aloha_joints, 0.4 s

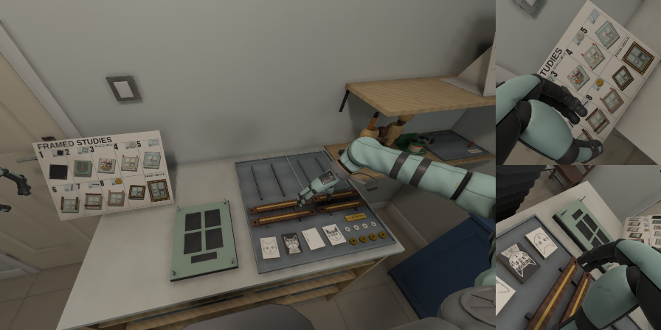R joints 35 74 -45 98 136 -76 -53, 397 -303 159, 1 1 -100, -1 100 1, 81, tips 12 -11 103, 20 89 104, 5 90 105. L joints 34 104 -38 105 115 -52 15, 440 447 312, 0 0 -100, -97 25 0, 30, tips 12 -18 104, 17 -61 105, 4 -61 105. Torso joints 379. Base. Head -12 42. Camera 83 -16 665, 71 -15 -69, -20 -98 0
[0.595, 1.813, -0.657, 1.829, 2.015, -0.906, 0.266, 0.38, 0.012, -0.018, 0.104, 0.017, -0.061, 0.105, 0.004, -0.061, 0.105, 0.618, 1.296, -0.791, 1.703, 2.370, -1.327, -0.924, 1.00, 0.012, -0.011, 0.103, 0.020, 0.089, 0.104, 0.005, 0.090, 0.105, 0.379, 0.000, 0.000, 0.000, -0.201, 0.742]

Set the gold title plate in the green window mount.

[0.596, 1.813, -0.657, 1.828, 2.014, -0.908, 0.267, 0.38, 0.012, -0.018, 0.104, 0.017, -0.060, 0.105, 0.004, -0.061, 0.105, 0.509, 1.320, -0.736, 1.444, 2.517, -1.470, -1.193, 1.00, 0.012, -0.010, 0.103, 0.020, 0.088, 0.104, 0.005, 0.089, 0.105, 0.379, 0.000, 0.000, 0.000, -0.201, 0.741]
